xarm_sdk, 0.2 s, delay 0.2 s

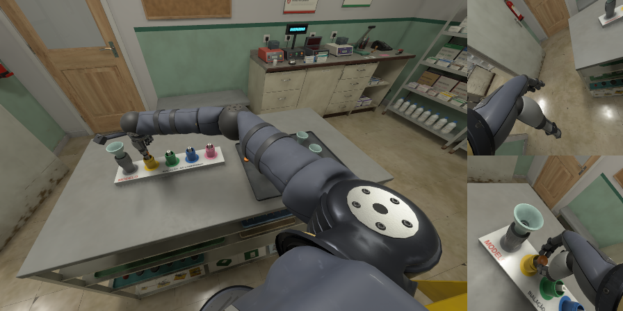R 730 -93 110, 0 0 -100, 100 -10 0, 19, tips 15 29 124, 24 61 125, 6 64 125, -10 41 61, -21 40 55. L 349 505 295, 0 0 -100, -100 0 0, 96, tips 15 12 123, 21 -106 124, 4 -106 125, -13 -107 122, -28 -104 102. Base. Head -41 45. Camera 112 -53 585, 54 -46 -70, -65 -76 0
right.set_servo_cartesian([730.1, -93.1, 109.8, 179.8, -0.2, 84.5])
right.set_gripper_position(165)
right.move_thumb(14.7, 28.7, 124.1)
right.move_index(23.8, 60.9, 125.4)
right.move_middle(6.2, 63.7, 125.2)
right.move_ring(-10.2, 40.7, 60.7)
right.move_little(-21.2, 40.3, 55.1)
left.set_servo_cartesian([349.1, 505.4, 295.1, 180.0, 0.0, -90.0])
left.set_gripper_position(850)
left.move_thumb(15.0, 12.0, 123.1)
left.move_index(21.1, -105.7, 124.2)
left.move_middle(4.0, -106.2, 125.3)
left.move_ring(-12.6, -106.9, 121.5)
left.move_little(-28.2, -104.4, 102.2)
base.move(0.0, 0.0, 0.0)
head.move(-40.6, 44.7)

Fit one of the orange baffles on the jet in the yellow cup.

right.set_servo_cartesian([730.4, -92.5, 107.5, 179.8, -0.2, 84.5])
right.set_gripper_position(31)
right.move_thumb(15.1, 32.7, 123.2)
right.move_index(23.5, 58.4, 124.7)
right.move_middle(6.1, 61.5, 124.4)
right.move_ring(-10.4, 41.0, 60.3)
right.move_little(-20.6, 40.2, 55.1)
left.set_servo_cartesian([349.2, 505.6, 295.0, 180.0, 0.0, -90.0])
